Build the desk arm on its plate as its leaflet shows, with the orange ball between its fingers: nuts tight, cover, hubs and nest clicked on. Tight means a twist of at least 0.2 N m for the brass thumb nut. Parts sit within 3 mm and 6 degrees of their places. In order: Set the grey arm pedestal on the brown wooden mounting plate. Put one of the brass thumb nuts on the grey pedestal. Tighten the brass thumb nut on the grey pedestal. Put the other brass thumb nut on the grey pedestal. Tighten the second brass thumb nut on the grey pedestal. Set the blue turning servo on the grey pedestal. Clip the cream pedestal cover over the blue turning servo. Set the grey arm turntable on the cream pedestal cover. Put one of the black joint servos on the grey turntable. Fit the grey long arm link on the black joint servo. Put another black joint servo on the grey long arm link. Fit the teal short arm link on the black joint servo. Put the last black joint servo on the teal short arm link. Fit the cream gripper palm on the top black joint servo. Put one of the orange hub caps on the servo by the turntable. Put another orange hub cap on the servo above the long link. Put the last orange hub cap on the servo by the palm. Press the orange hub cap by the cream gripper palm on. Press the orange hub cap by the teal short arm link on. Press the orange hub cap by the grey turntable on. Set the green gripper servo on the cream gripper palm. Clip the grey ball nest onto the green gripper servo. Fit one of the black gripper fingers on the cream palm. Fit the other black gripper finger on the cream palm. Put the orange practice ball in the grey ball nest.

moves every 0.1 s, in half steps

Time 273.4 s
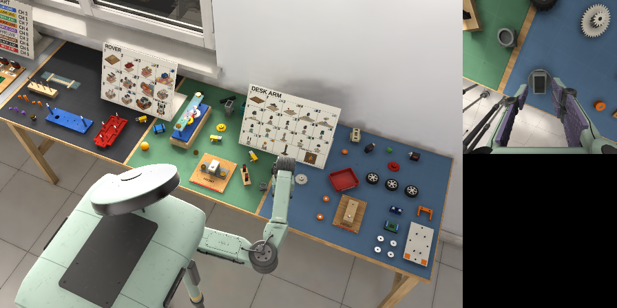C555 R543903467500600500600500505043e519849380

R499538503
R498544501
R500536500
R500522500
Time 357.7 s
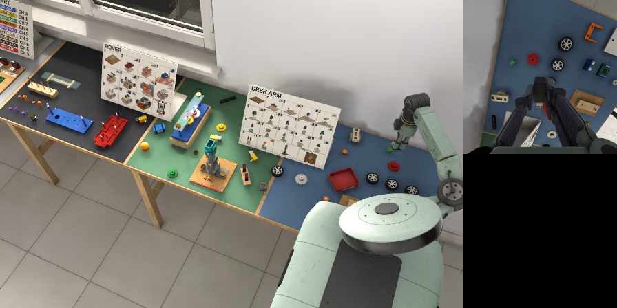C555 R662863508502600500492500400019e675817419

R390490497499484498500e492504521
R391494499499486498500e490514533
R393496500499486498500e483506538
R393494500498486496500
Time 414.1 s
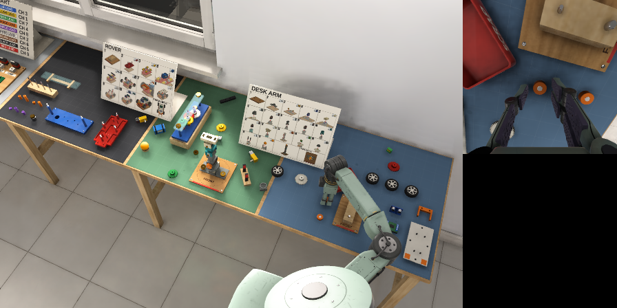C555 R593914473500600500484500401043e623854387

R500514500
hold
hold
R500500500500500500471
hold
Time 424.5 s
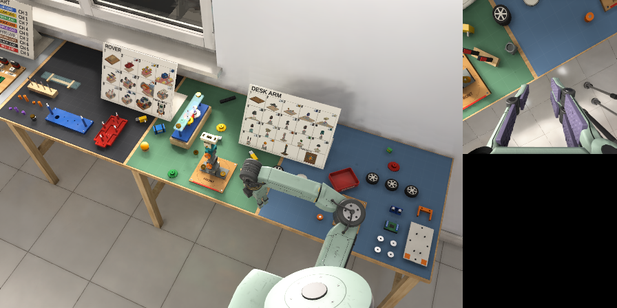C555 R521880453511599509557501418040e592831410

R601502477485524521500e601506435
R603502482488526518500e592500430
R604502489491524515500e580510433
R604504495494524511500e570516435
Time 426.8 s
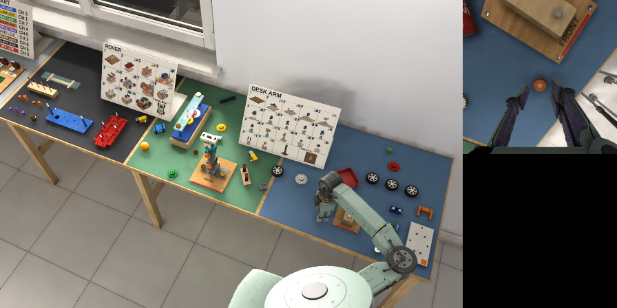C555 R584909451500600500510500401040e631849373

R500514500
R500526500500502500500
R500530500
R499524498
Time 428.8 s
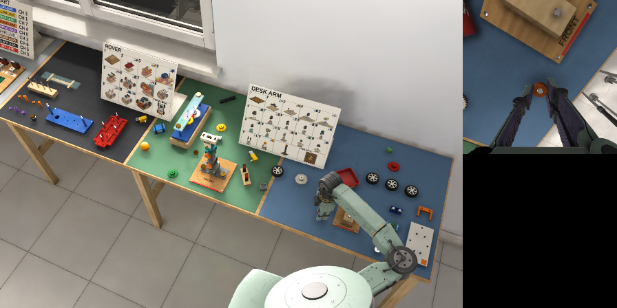C555 R584907451500600500509500400024e631849373

R498404501
R494400501498498501500e490456507
R482398499498496501500e487458510
R455416495498490501500
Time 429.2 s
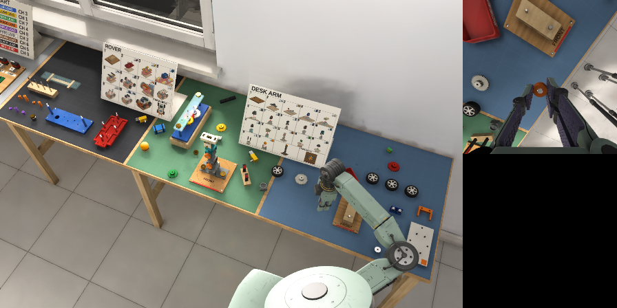C555 R581885451500600500512500401024e629839374

R428438494499484503500
R407464492499480503500
R398482489499478503500
R396488490500476504500
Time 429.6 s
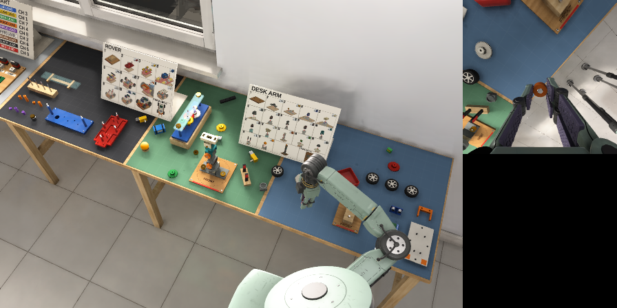C555 R561878449498600499527500404024e623834382

R395488493499476503500
R396490496499478498500
R394490501502476495500e439484561
R398488506507476491500e430482560
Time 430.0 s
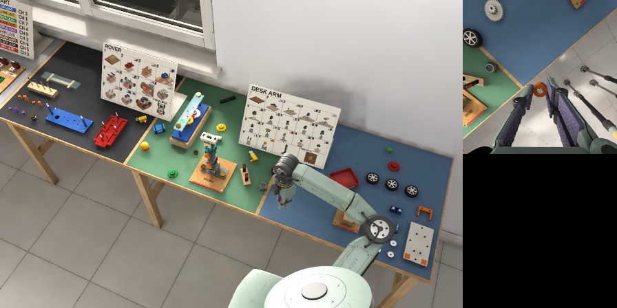C555 R538875448501600500544499410024e612830394

R396488511510476487500e417474561
R399488517512478482500e407468557
R398488521515478479500
R401488527520478474500
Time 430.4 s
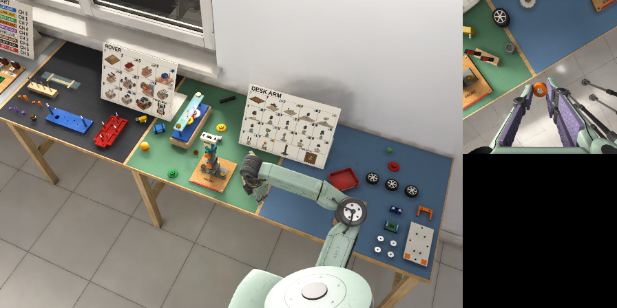C555 R516873452515598510559499419024e591824407

R403486533524476470500
R405486538530476468500
R406486544535476465500
R416486549539478464500
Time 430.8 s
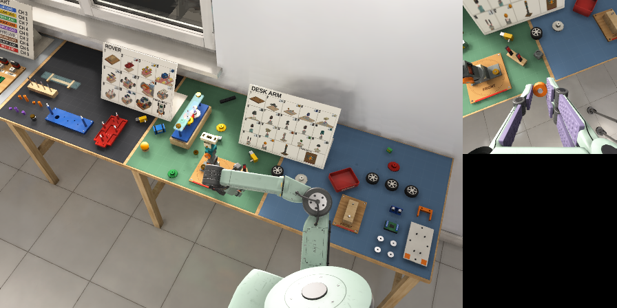C555 R495870461535587535572499430024e563816413

R421486549542478465500
R426486551544478466500
R431486551544480466500
R435488552547482467500
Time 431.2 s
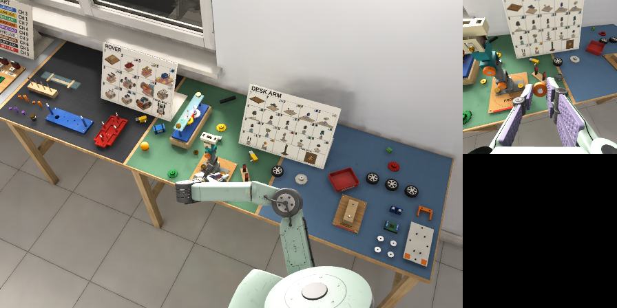C555 R479867472548559565581499441024e539815413

R441490551548482469500
R441488551547480472500
R440488554549480473500
R444490558550482474500
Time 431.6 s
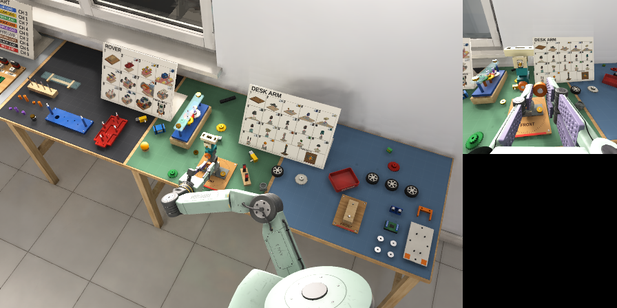C555 R465864483547522586588500452024e522819411

R454492561544484477500
R479494559530488483500
R502498551516492491500
R510500533
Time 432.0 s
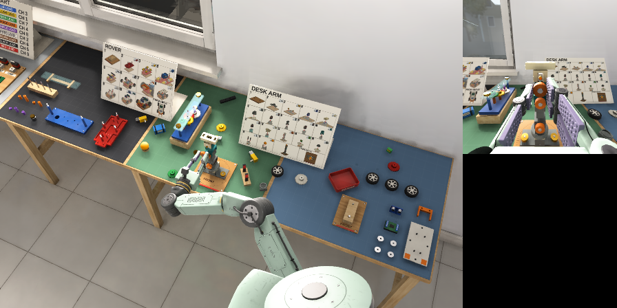C555 R461862494541500591591500459024e514826411

hold
R503502503
hold
hold
hold
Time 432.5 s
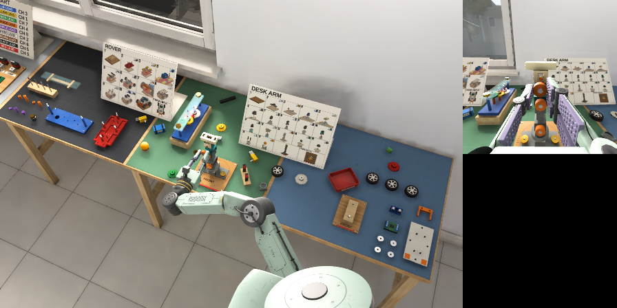C555 R462862495541500591591500459024e515827411

hold
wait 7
R502492504
R505486507
R506484508501498502500
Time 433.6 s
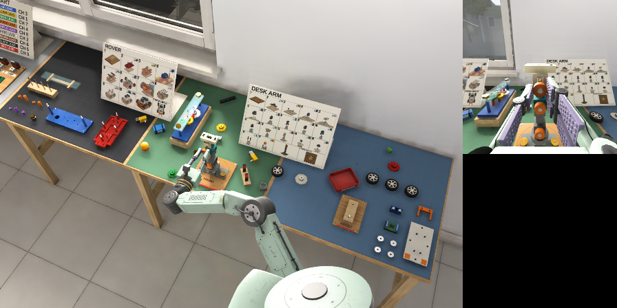C555 R462861496541500591591500459024e515826411

R506486508e515496505
R502490506e513502505
hold
R502500506
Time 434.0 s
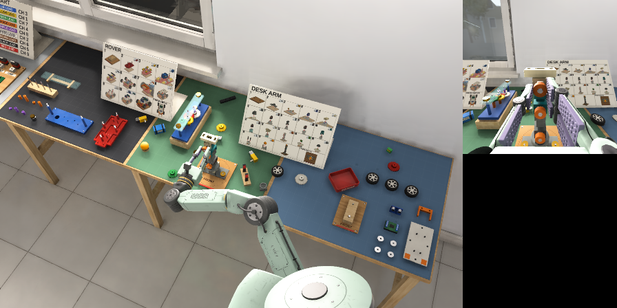C555 R463859497540500592592500460024e517826412

R504500509e507508506
R505500511
R504502509
R503502507
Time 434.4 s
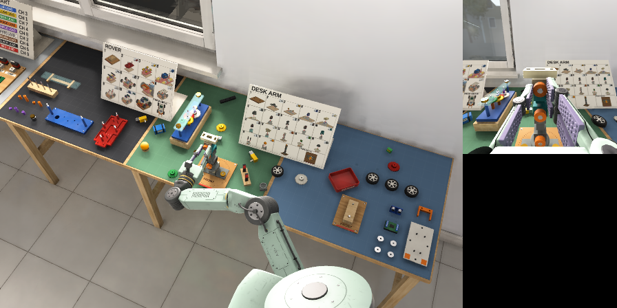C555 R464859499540500592592500460024e518827413

R505502507
hold
R501500502
hold
hold
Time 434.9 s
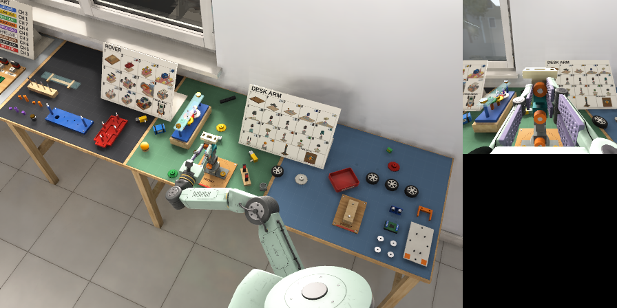C555 R464859500540500592592500460024e519827413

hold
hold
hold
R500500500500500500513
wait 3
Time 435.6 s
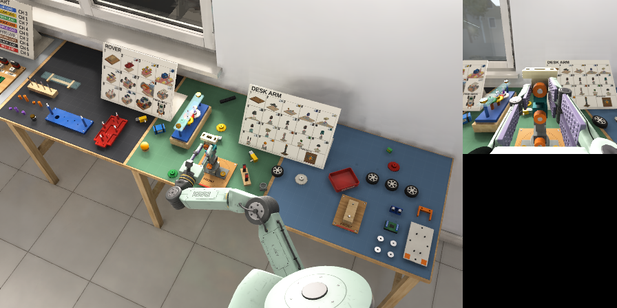C555 R464859500540500592592500460036e518827413

hold
hold
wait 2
R490500476
R484498452498494501507
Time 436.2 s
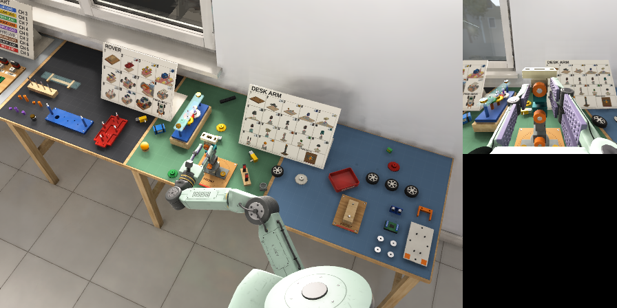C555 R464859498540500591591500460037e518827413

R495494441490478502500
R520490444484464504514e611448511
R534488453480454504500e656466519
R541486463477450503511e676488514
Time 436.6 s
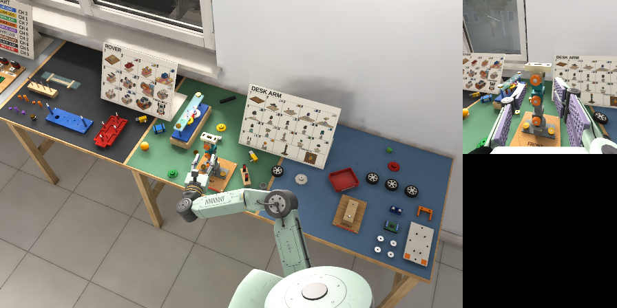C555 R466858486517511598599500483051e539818415

R543484469477448503500e683510505
R542482476478448500517e678536494
R545478488479446496500e674552480
R544476501481446495515e653534461
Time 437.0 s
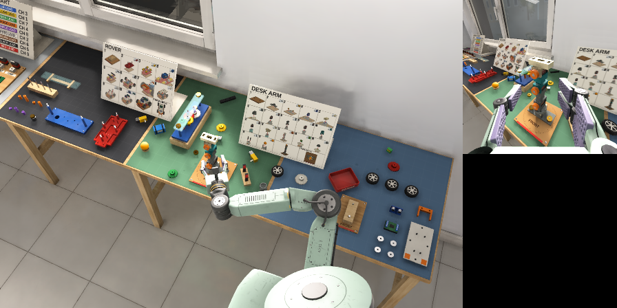C555 R475854481479528594598499522071e577824414

R540476518480448493500e623524457
R532478530481446491503e593516458
R525482537483450492500e557496465
R516482539485456491500e526478474
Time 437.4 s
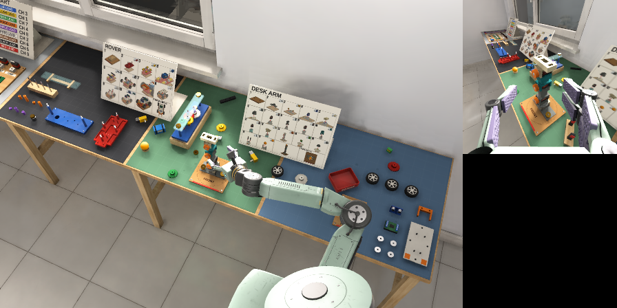C555 R482851486449543575582499557082e596826405

R512482538487460490500e505486491
R509482542490462491500e494528516
R507486543490462491500e480570539
R502496545490460487500e453576553
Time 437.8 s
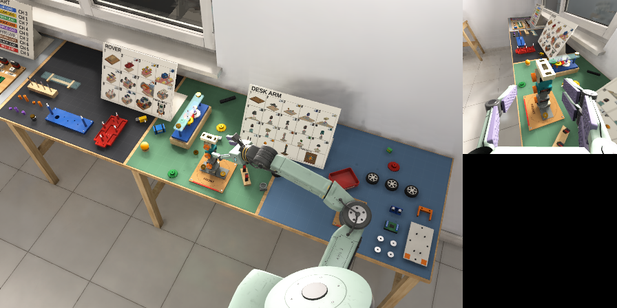C555 R484847495434553553563500578082e595831408

R494504553491456484500e423554554
R480514545493462488500
R469524530498482494500
R475522517501496497500
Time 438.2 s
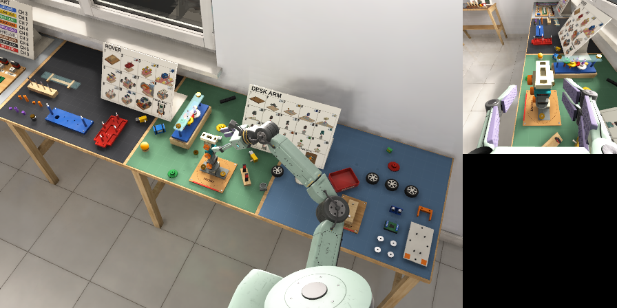C555 R480850504428561532541501591082e579840418

hold
hold
hold
hold
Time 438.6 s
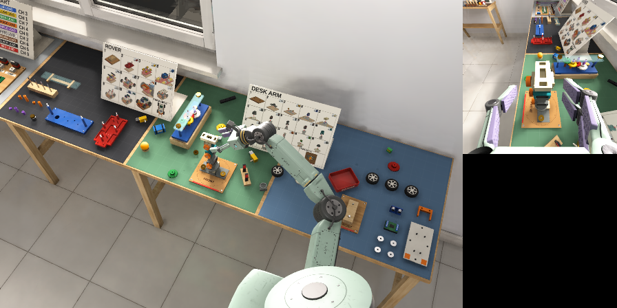C555 R479851504428561532541500591082e578840418

R487510505
R477520512
R471526513
R469526513
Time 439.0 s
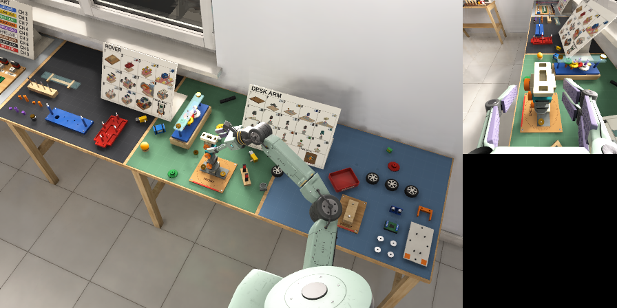C555 R474855506428561532541500591082e574842419

R473522514
R477518512
R485512506
hold
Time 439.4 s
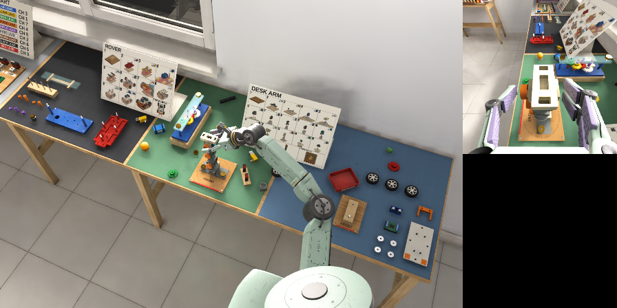C555 R469859509428561532541500591082e569844421

hold
hold
hold
R500500500500500500475
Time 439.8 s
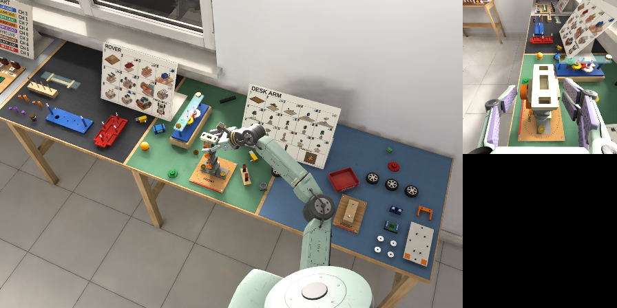C555 R470859509428561533541500591082e569844421

hold
hold
hold
hold
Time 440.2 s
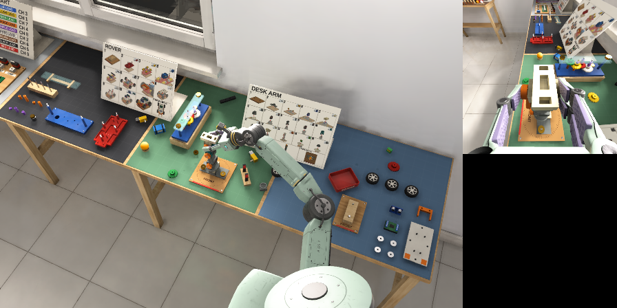C555 R470859509428561533541500591060e569844421

hold
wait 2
R500500500500500500522
hold
hold
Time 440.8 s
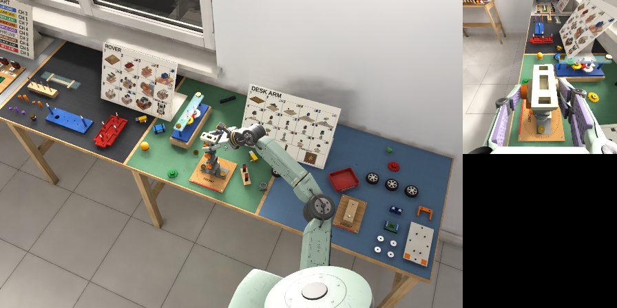C555 R470859509428561533541500591066e569844421

hold
hold
hold
R500512500
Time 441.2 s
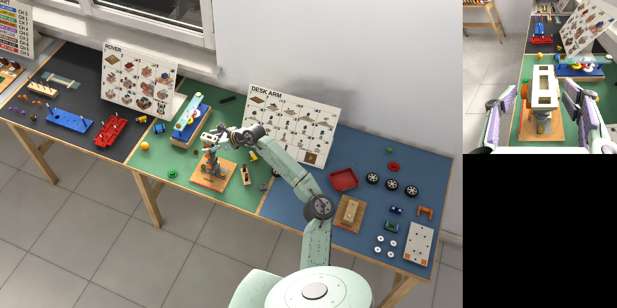C555 R470859509428561533541500591082e569844421

R500530500
R501546502
R501550502
R500550500
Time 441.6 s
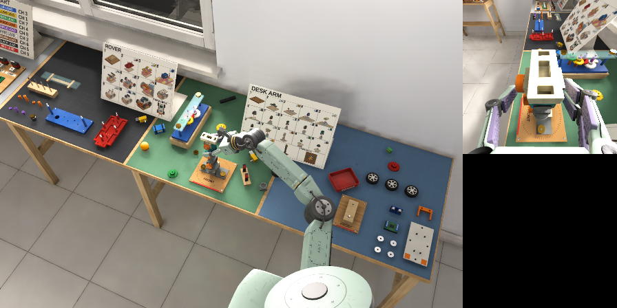C555 R470867509428561533541500591082e571848421

R499544498
R499534498
R500516500
hold
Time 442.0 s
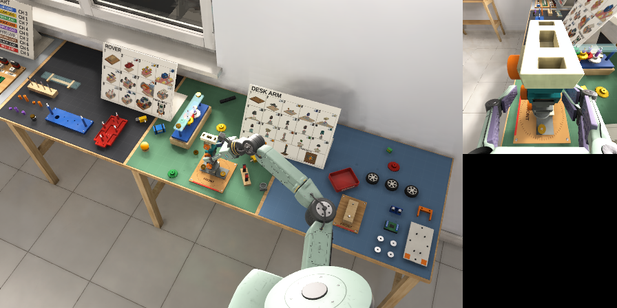C555 R469874509428561533541500591082e572852421

hold
R500500500500500500475
hold
hold
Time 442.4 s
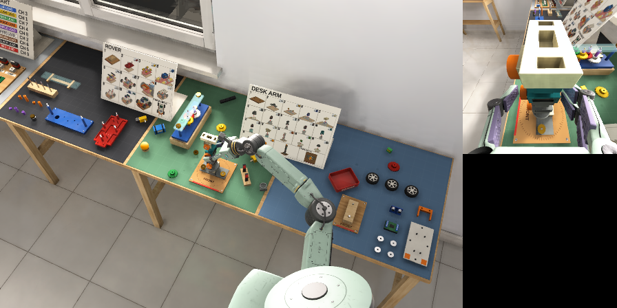C555 R470874509428561533541500591075e572852421

hold
hold
hold
hold
hold
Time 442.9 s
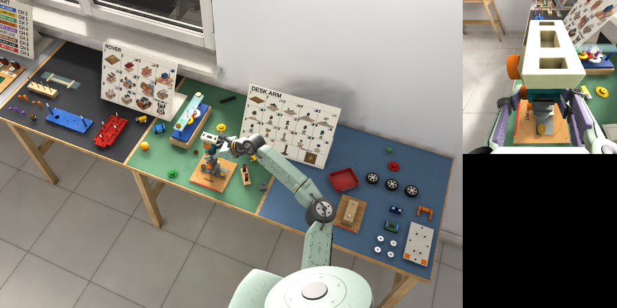C555 R470874509428561533541500591059e572852421

R500500500500500500522
hold
hold
hold
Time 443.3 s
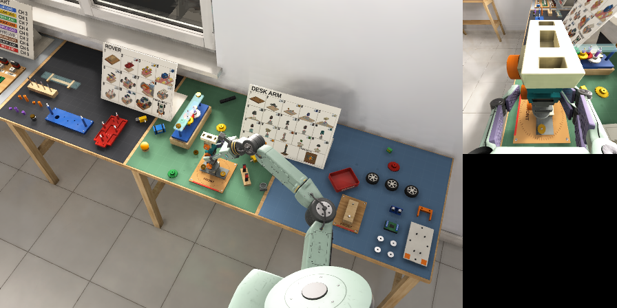C555 R470874509428561533541500591077e572852421

hold
hold
R500510500
R500528500
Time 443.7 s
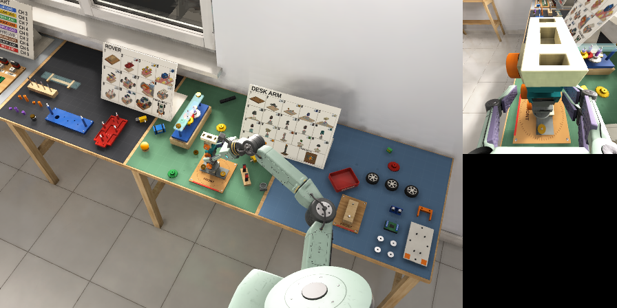C555 R469876509428561533541500591082e572852421

R500544500
R500546500
R500548500
R500550500
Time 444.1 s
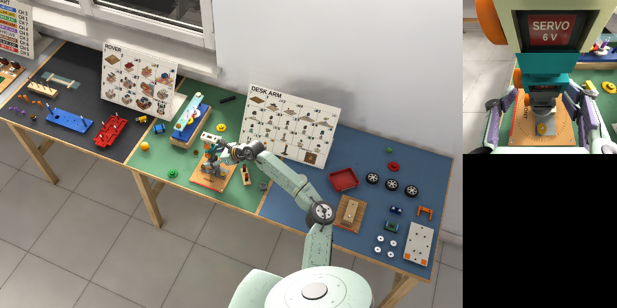C555 R469886509428561533541500591082e573857421

R500548500
R500542500
R500530500
R500514500
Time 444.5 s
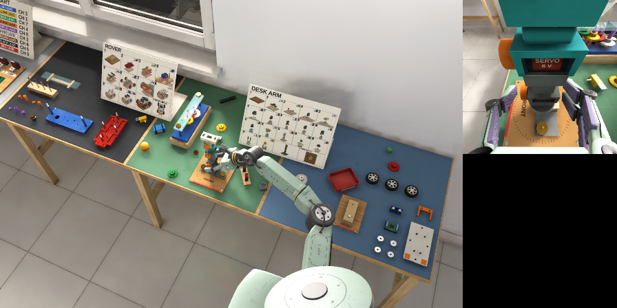C555 R469894509428561533541500591082e573862421

R500502500
R500500500500500500475
hold
hold
